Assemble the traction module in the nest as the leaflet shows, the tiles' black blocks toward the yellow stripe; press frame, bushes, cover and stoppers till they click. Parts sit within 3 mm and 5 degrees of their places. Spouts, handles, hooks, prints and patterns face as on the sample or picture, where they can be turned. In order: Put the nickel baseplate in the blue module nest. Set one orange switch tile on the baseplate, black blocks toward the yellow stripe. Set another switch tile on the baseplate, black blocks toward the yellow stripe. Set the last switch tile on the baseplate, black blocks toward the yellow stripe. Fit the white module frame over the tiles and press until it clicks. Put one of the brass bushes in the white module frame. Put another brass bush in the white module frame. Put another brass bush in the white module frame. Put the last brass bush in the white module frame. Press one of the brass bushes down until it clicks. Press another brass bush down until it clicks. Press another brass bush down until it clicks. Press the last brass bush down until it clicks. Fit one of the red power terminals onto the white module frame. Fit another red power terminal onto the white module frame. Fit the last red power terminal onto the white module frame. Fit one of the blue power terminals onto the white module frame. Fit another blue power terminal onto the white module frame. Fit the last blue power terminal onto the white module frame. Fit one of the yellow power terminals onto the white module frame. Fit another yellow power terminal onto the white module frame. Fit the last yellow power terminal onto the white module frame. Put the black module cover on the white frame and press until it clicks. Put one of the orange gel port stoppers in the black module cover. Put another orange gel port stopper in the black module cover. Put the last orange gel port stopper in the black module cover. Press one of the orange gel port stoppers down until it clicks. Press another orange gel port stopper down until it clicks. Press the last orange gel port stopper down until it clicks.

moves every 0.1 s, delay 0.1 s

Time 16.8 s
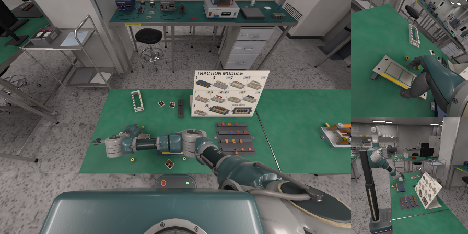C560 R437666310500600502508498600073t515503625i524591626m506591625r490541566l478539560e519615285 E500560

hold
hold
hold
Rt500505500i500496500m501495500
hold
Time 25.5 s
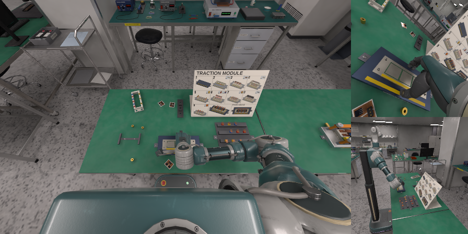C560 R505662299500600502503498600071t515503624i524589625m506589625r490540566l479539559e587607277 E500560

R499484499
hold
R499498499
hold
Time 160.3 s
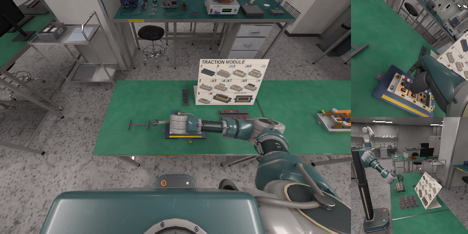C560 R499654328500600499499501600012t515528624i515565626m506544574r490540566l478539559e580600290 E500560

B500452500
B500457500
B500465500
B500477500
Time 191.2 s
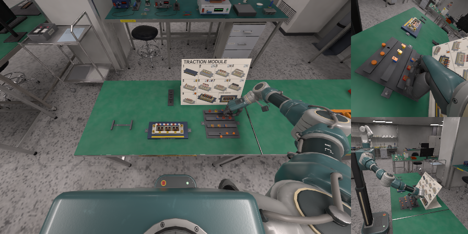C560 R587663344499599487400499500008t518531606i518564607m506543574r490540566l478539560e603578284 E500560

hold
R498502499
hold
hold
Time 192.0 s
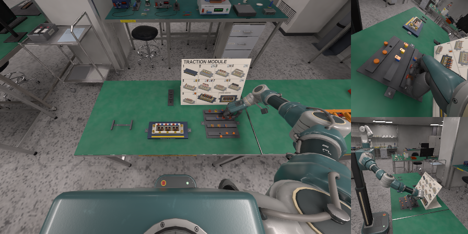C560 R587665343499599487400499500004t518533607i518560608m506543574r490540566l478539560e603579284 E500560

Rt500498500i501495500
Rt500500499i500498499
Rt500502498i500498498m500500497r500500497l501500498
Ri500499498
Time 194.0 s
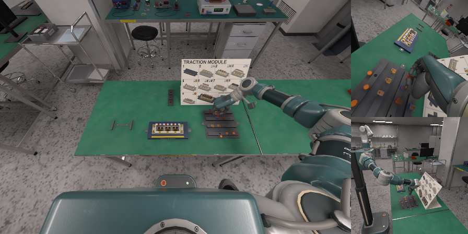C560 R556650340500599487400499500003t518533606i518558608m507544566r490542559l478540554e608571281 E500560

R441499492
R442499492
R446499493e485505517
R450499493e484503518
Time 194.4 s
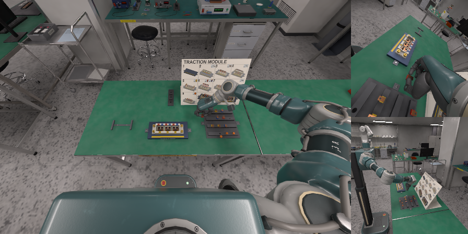C560 R536650337499599487400499500003t518533606i518558608m507544566r490542559l478540554e604572285 E500560

R454499494e484503517
R457499494e483503517
R460499494
R462499495
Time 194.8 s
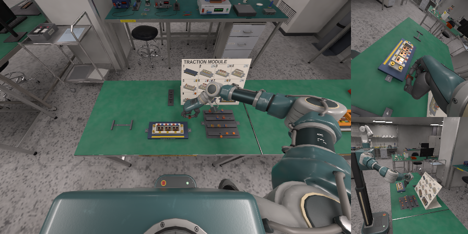C560 R516650335499599487400499500003t518533606i518558608m507544566r490542559l478540554e596573294 E500560

R463500494
R463500495
R463500495
R463499495e478501516
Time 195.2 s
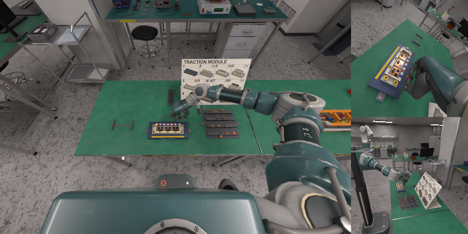C560 R503650333499599486400499500003t518533606i518558608m507544566r490542559l478540554e590575298 E500560

R463500495
R464500495
R464502495
R465503495
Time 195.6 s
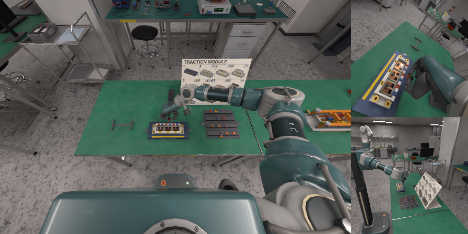C560 R486650331499599486400499500003t518533606i518558608m507544566r490542559l478540554e579576306 E500560

R466505495
R469506495e475504510
R476510496
R484512497
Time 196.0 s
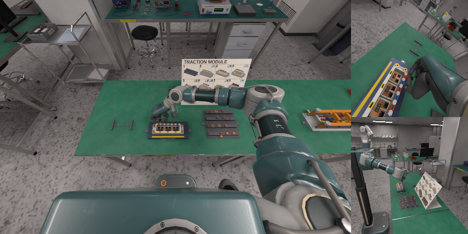C560 R475652330500599486400499499003t518533606i518558608m507544566r490542559l478540554e571578309 E500560

R492509498
R497503499
hold
hold
hold
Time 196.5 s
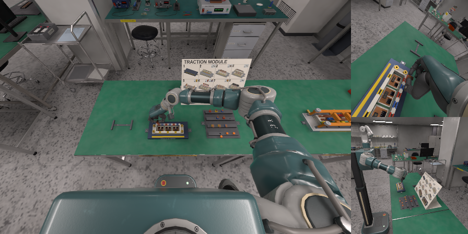C560 R472655330499599486400499500003t518533606i518558608m507544566r490542559l478540554e567580310 E500560

hold
hold
R500501499
hold
R499500499
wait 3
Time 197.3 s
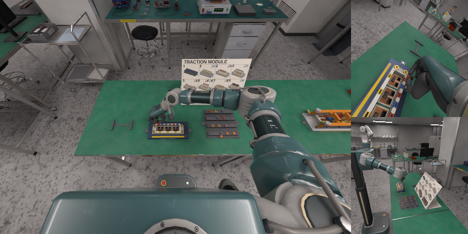C560 R473656330499599486400499500003t518533606i518558608m507544566r490542559l478540554e567580309 E500560

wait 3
R500500499499499499500
R501501500498499499500
R500503500497500499500
R500506500498500499500
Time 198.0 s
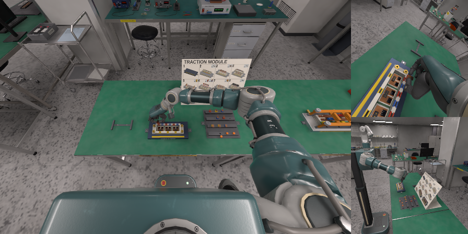C560 R473656330500599485400500499003t518533606i518558608m507544566r490542559l478540554e567580310 E500560

R500507499
R500507499
R499506499
R499506499
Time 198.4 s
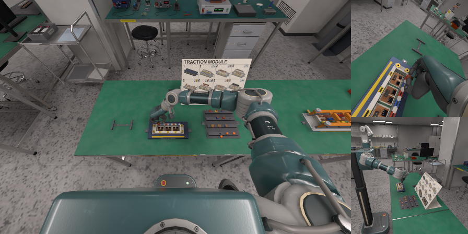C560 R473659330501599483400501499003t518533606i518558608m507544566r490542559l478540554e566582309 E500560

R499504499
hold
hold
Rt500502499i501497498
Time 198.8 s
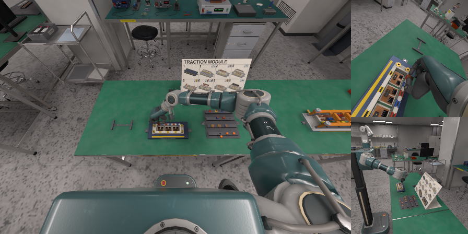C560 R473660330501599483400501499003t518533606i518558608m507544566r490542559l478540554e565583309 E500560

Rt500501500i500499500
Rt500499500i500501500
Rt500498500i500502500
Rt500497500i500503500
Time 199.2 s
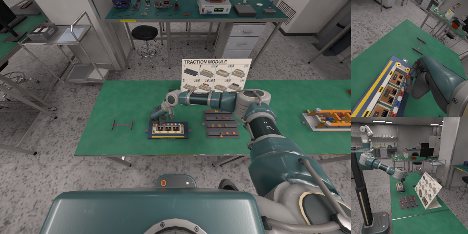C560 R473660330501599483400501499004t518533607i518559608m507544566r490542559l478540554e565583309 E500560

Ri499505500m500499504r500499503l500500502
Ri499503500m500499505r500499505l500500503
Rm500500505l500500503
Rm500500504r500499504
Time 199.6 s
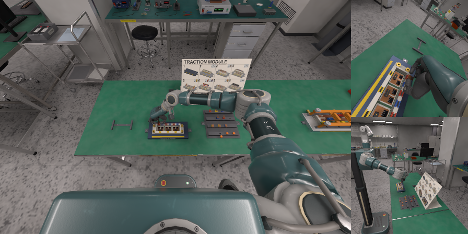C560 R473660330501599483400501499008t518530607i518563608m507543571r490541562l478540556e565583309 E500560

Rr500500502l500500502
Rr500500502
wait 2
R499491499l501499501
R501482499
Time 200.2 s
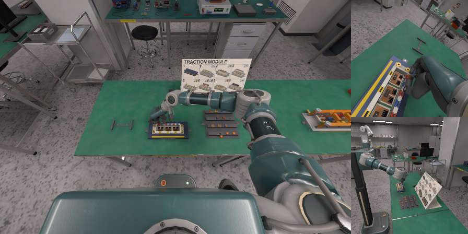C560 R473660330501599483400501499008t518530607i518563608m507543574r490540566l478540558e565583309 E500560

R513476501e515484501
R527478503e525484496
R540484506e533488490
R548491507e536495484
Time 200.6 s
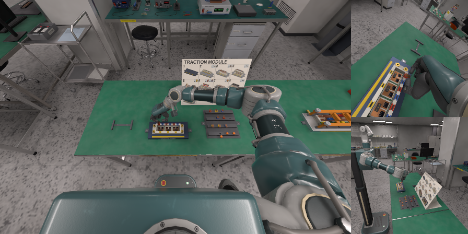C560 R479652331501599483400501499008t518530607i518563608m507543574r490540566l479539559e571578309 E500560

R553497507500500500500e537496481
R555499507e535496479
R556500508501500500500m500500501e533496478
R557500508e530496478
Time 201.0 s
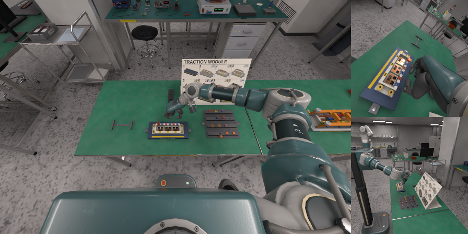C560 R499650334500599484400500499008t518530607i518563608m507543574r490540566l479539559e586575302 E500560

R557500508e527495479
R557500508500500500500
R557500508
R557500507
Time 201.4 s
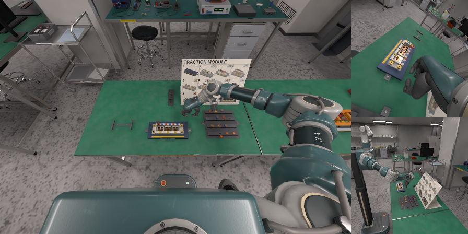C560 R523650338500599485400500499008t518530607i518563608m507543574r490540566l479539559e598573293 E500560

R557499508501500500500
R556500508e512495488
R555501508
R554502508
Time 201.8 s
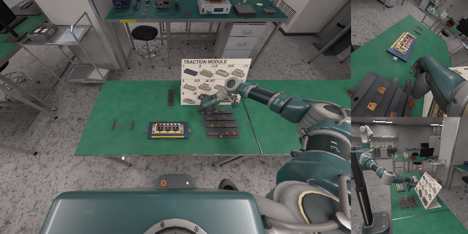C560 R547650341499599486400499499008t518530607i518563608m507543574r490540566l479539559e604572285 E500560

R551505507
R546508506
R536516504
R527521503501500500500e492509507
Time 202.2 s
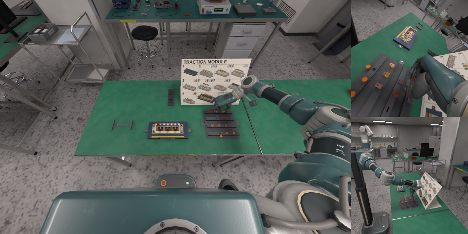C560 R570653345499599486400499499008t518530607i518563608m507543574r490540566l479539559e605574283 E500560

R514523501
R505520501
R499513499
hold
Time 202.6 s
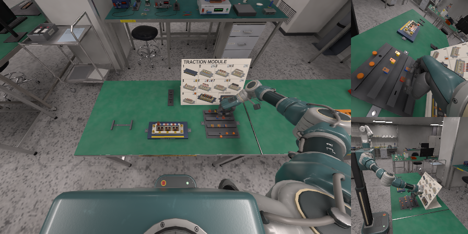C560 R576661346498599487400498499008t518530607i518563608m507543574r490540566l479539559e603577285 E500560

hold
hold
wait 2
R499498499
hold
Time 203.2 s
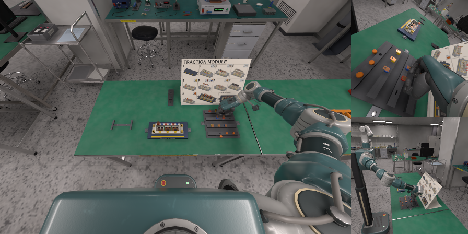C560 R576662346499599487400499499008t518530607i518563608m507543574r490540566l479539559e603577285 E500560

hold
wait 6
R501502494
R503506490
R504509491
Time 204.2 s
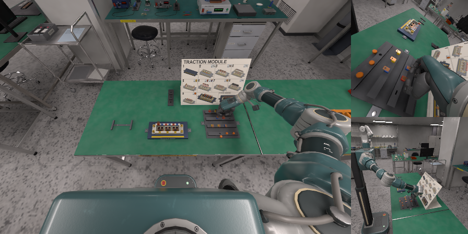C560 R576662345499599487400499499008t518530607i518563608m507543574r490540566l479539559e603577284 E500560

R501508496
R499505498
R498502499500499499500
Ri500501500
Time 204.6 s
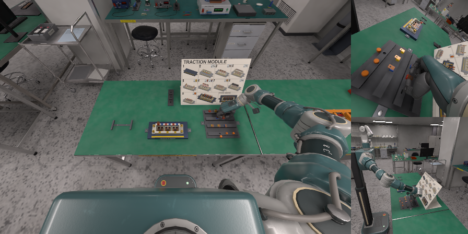C560 R577665344499599487400498499008t518530607i518563608m507543574r490540566l479539559e603579284 E500560

hold
Rt500503500i500498501
Rt500505500i500496501
hold
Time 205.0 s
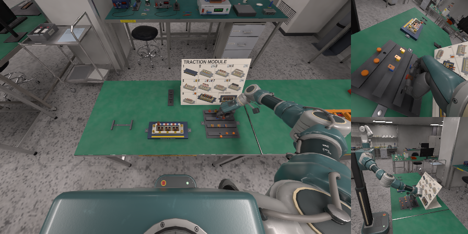C560 R577665344499599487400499499007t518531607i518563607m507543574r490540566l479539559e603579284 E500560

Rt500502500i501495500
Rt500498499i500499499
Rt500501498i500498498m500500498r500500499l500500499
Rm500500497r500500497l500500497
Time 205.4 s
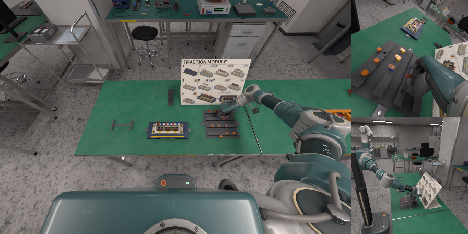C560 R577666344500599487400499498004t518532606i518558608m507543574r490540566l479539559e603579284 E500560

Rt500503499i500498499m500500497
Rm500500497r500500497l501501497
Rm500500497r500500497
Rm500500497r500500497l500501498
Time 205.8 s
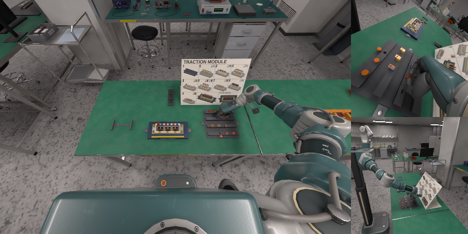C560 R577666343500599487400499498003t518533606i518559607m507543571r490540563l479540556e603579284 E500560

R499499499m500500497r500501498
R499494499
R499488499
R499482499
